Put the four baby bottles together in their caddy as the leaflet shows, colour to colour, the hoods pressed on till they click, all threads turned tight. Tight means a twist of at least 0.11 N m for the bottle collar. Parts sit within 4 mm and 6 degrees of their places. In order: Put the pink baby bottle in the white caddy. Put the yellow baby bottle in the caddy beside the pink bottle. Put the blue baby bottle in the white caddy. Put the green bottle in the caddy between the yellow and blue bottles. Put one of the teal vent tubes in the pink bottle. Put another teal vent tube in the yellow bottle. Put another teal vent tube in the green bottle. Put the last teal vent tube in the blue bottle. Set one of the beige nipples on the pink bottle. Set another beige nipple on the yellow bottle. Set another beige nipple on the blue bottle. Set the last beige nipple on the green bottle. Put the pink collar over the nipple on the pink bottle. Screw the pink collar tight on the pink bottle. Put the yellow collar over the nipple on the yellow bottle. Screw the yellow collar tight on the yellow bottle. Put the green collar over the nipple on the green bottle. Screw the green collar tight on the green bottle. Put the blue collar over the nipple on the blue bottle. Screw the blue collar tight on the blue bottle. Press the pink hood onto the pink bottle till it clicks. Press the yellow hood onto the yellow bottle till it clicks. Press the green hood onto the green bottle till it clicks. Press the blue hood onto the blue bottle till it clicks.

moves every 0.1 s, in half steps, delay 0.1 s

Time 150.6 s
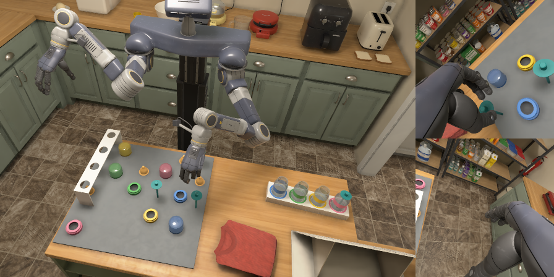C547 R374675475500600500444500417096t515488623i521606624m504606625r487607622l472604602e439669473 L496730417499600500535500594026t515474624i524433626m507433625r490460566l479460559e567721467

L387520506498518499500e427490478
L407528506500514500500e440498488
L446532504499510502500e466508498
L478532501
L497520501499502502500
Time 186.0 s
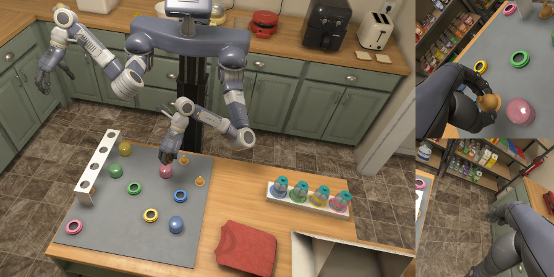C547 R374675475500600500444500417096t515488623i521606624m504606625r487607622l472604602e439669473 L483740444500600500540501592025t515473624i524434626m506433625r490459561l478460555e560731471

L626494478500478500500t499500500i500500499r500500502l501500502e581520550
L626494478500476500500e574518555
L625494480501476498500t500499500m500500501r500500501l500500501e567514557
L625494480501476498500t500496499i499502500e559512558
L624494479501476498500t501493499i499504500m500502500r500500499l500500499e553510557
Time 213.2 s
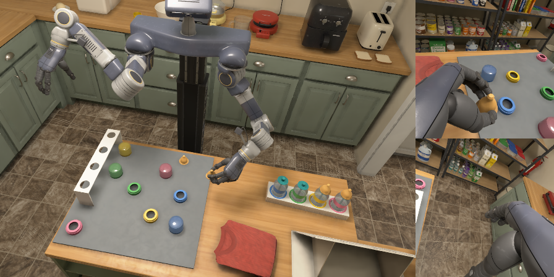C547 R374675475500600500444500417096t515488623i521606624m504606625r487607622l472604602e439669473 L527736425427567515520501598025t515474625i523434625m506433626r490459565l478461558e586744507

L628490503501508498500e537466501
L626490503500508500500e537462497
L627490505500508500500e536458492
L627490505500508500500e536452488
L625492504501506498500e535444481
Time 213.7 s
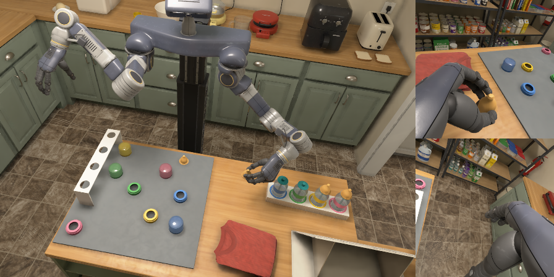C547 R374675475500600500444500417096t515488623i521606624m504606625r487607622l472604602e439669473 L563733426428567520527500596025t515474625i523434625m506433626r490459565l478461558e595735508

L623494505501506498500e532438477
L608498505500506500500e528440473
L589504503500504500500
L556510503
L527514503501502498500
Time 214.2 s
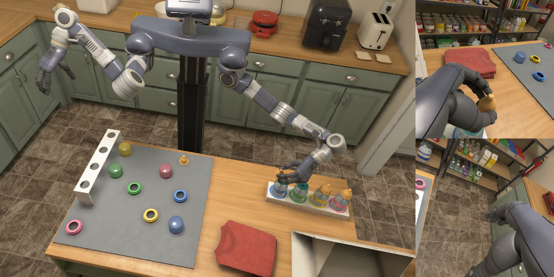C547 R374675475500600500444500417096t515488623i521606624m504606625r487607622l472604602e439669473 L596733427429566524533501595025t515474625i523434625m506433626r490459565l478461558e604719502

L507512503
hold
L499500502
L499498502
L499500502
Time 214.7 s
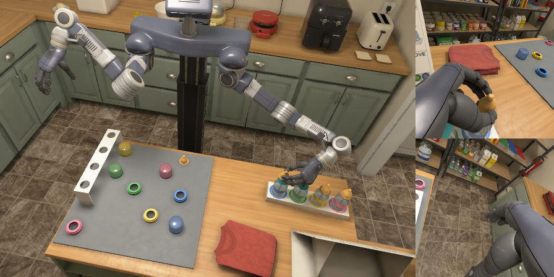C547 R374675475500600500444500417096t515488623i521606624m504606625r487607622l472604602e439669473 L598735427430567525534500594025t515474625i523434625m506433626r490459565l478461558e604718501

L499512502
L497524501
L497526503498500499500
L498522504
L498512504
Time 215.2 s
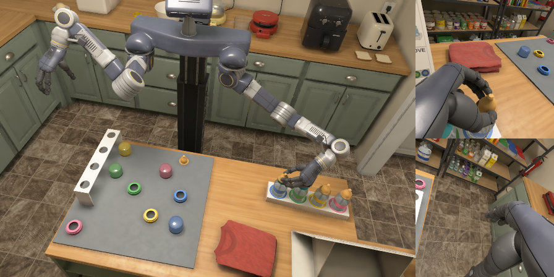C547 R374675475500600500444500417096t515488623i521606624m504606625r487607622l472604602e439669473 L598740427430567525534500594025t515474625i523434625m506433626r490459565l478461558e603720501

hold
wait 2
L499500502m500501500
Lt500498500
L498500504500502500500t499500500m499500500
Lt500501500i500498500m500498500
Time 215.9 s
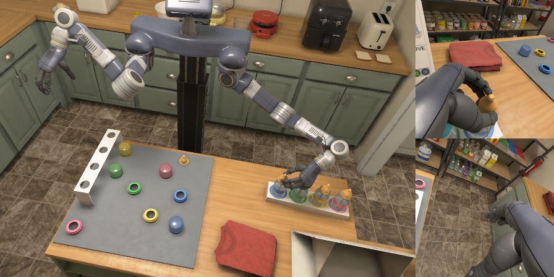C547 R374675475500600500444500417096t515488623i521606624m504606625r487607622l472604602e439669473 L599741427430567524534501594028t516476625i523434625m507433625r490459565l478461558e603720501

Lt500502500i500496500m500497500
Lt500504500i500495500m500496500
Lt500505499i500494500m500493500
Lm500492500l500500501
L497498501t500501499i500497500r500500501
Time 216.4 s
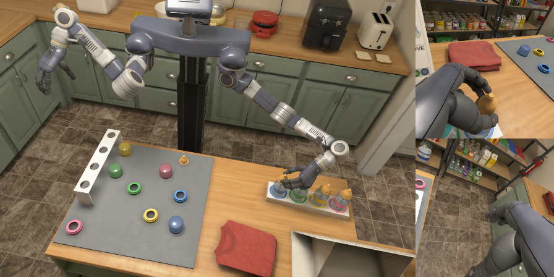C547 R374675475500600500444500417096t515488623i521606624m504606625r487607622l472604602e439669473 L599741427430567525534501594039t515481625i523428625m507427625r490459565l478461558e603720500

Lm499496501
Lm499500501
Lm500503500l501500500
hold
L498490504t500502500i500498500m500500499
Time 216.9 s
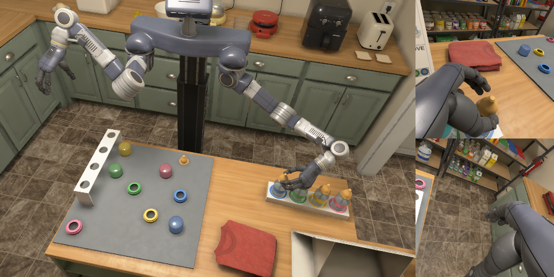C547 R374675475500600500444500417096t515488623i521606624m504606625r487607622l472604602e439669473 L599741427430567525534501594042t515481624i524426625m506424625r490459566l478461559e603720500

L498470504m500499500
L496456505498502499500
L489454506
L473462512498504495500e506498511
L444480523496510489500
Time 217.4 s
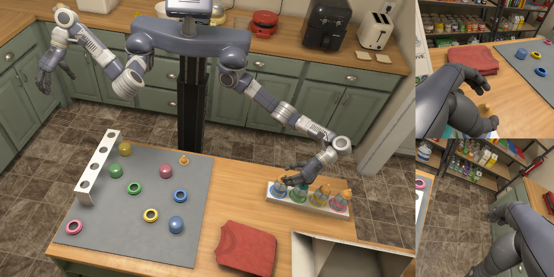C547 R374675475500600500444500417096t515488623i521606624m504606625r487607622l472604602e439669473 L598734427430567525535501594044t515483624i524424625m506424625r490459566l479461559e604718500

L414498535493516486500
L392510543490522482500
L383512545489524480500e481548527
L381512545488526479500e482538520
L383514545488526479500e479534512
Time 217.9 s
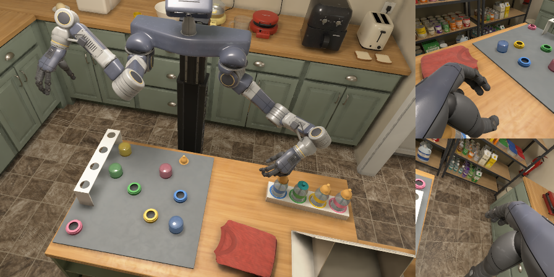C547 R374675475500600500444500417096t515488623i521606624m504606625r487607622l472604602e439669473 L575734436446579530550501587044t515483624i524424625m506424625r490459566l479461559e600729509

L384512546485526480500e478530505
L387512545484528482500e478526499
L390512544484528482500e479522493
L389514546481526483500e479518488
L389514546481526485500
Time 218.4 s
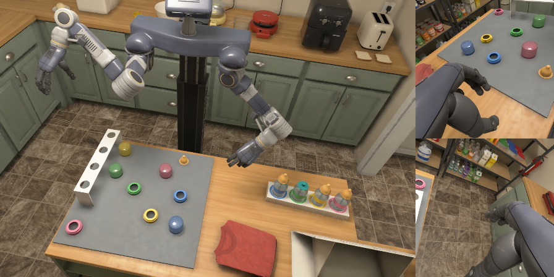C547 R374675475500600500444500417096t515488623i521606624m504606625r487607622l472604602e439669473 L544738448471591528571500571044t515483624i524424625m506424625r490459566l479461559e595737510

L389514546481526485500
L388514548481526485500
L385518549480526486500e474504460
L385526549479526488500e470504455
L393534548478524490500e462508458
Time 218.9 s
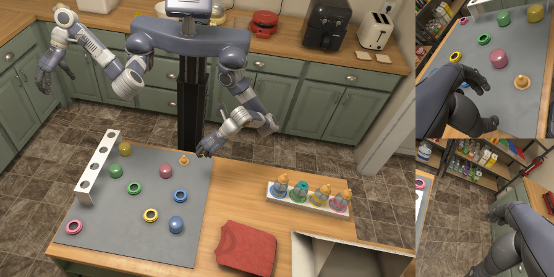C547 R374675475500600500444500417096t515488623i521606624m504606625r487607622l472604602e439669473 L514743460492598515586499551044t515483624i524424625m506424625r490459566l479461559e588740502

L408542542481520494500e460516471
L433546531485514495500e467518490
L464544517490508498500
L489532506496504500500
L499516502
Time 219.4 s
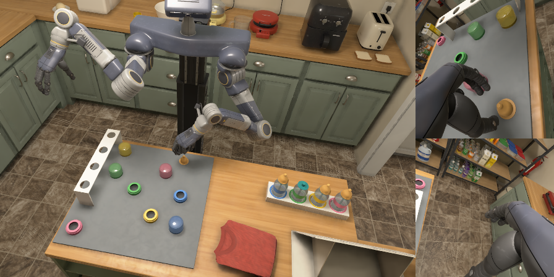C547 R374675475500600500444500417096t515488623i521606624m504606625r487607622l472604602e439669473 L492754468500600500593500536044t515483624i524424625m506424625r490459566l479461559e579744496

hold
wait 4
L499500502
hold
hold
L501516503
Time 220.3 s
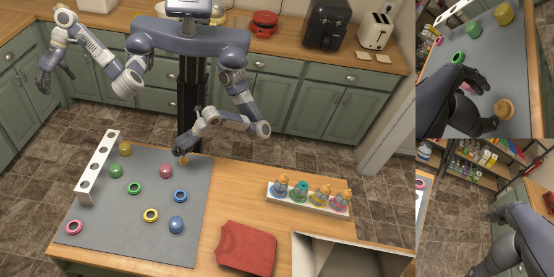C547 R374675475500600500444500417096t515488623i521606624m504606625r487607622l472604602e439669473 L492757468500600500594500535044t515483624i524424625m506424625r490459566l479461559e579745498

L500534504
L500548504500502500500
L499554502t500496500i500504500m500504500
L500544500t500495500i500505500m500505500
L501528503i500505500m500505500
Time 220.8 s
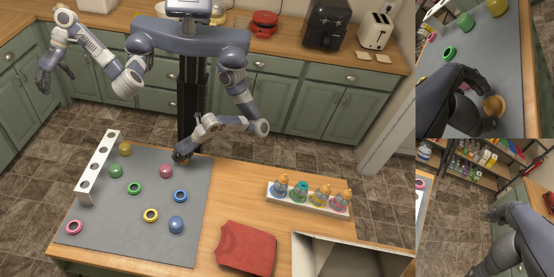C547 R374675475500600500444500417096t515488623i521606624m504606625r487607622l472604602e439669473 L492768468500600500594500534040t515481624i524426625m506426625r490459566l479461559e579748506

L501514503t500496500i500505500m500505500
Li500505500m500505500
Lt499497500i500503500m500503500
Lt500498500i500501500m500501500
Lt500494499i500501500m500503499r500500498l500500499
Lt501490498i500503499m500505498r500500497l500500497
